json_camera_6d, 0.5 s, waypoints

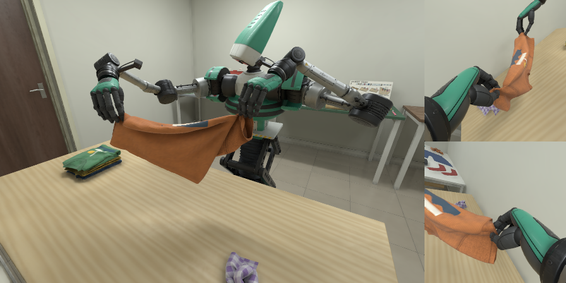R -276 -73 593, 26 96 13, 19 8 -98, 0, tips 17 43 122, 21 59 125, 4 57 125, -12 53 122, -28 55 110. L 103 -90 604, -32 90 29, 72 4 70, 0, tips 15 -47 121, 21 -59 126, 3 -55 124, -12 -52 122, -28 -54 109. Base. Camera 1286, -1 -92 -38
{"right": {"position": [-0.276, -0.073, 0.593], "rotation": [0.948, -0.275, 0.158, 0.187, 0.081, -0.979], "gripper": 0.000, "thumb": [0.017, 0.043, 0.122], "index": [0.021, 0.059, 0.125], "middle": [0.004, 0.057, 0.125], "ring": [-0.012, 0.053, 0.122], "little": [-0.028, 0.055, 0.110]}, "left": {"position": [0.103, -0.090, 0.604], "rotation": [-0.619, -0.429, 0.658, 0.716, 0.035, 0.697], "gripper": 0.000, "thumb": [0.015, -0.047, 0.121], "index": [0.021, -0.059, 0.126], "middle": [0.003, -0.055, 0.124], "ring": [-0.012, -0.052, 0.122], "little": [-0.028, -0.054, 0.109]}, "base": [0.000, 0.000, 0.000]}

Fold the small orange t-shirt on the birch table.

{"right": {"position": [-0.278, -0.077, 0.590], "rotation": [0.954, -0.243, 0.174, 0.197, 0.078, -0.977], "gripper": 0.000, "thumb": [0.017, 0.055, 0.117], "index": [0.020, 0.048, 0.121], "middle": [0.004, 0.053, 0.123], "ring": [-0.012, 0.053, 0.122], "little": [-0.027, 0.055, 0.110]}, "left": {"position": [0.099, -0.084, 0.607], "rotation": [-0.637, -0.422, 0.645, 0.706, 0.016, 0.708], "gripper": 0.000, "thumb": [0.017, -0.057, 0.116], "index": [0.021, -0.048, 0.122], "middle": [0.004, -0.051, 0.123], "ring": [-0.013, -0.052, 0.122], "little": [-0.027, -0.054, 0.109]}, "base": [0.000, 0.000, 0.000]}
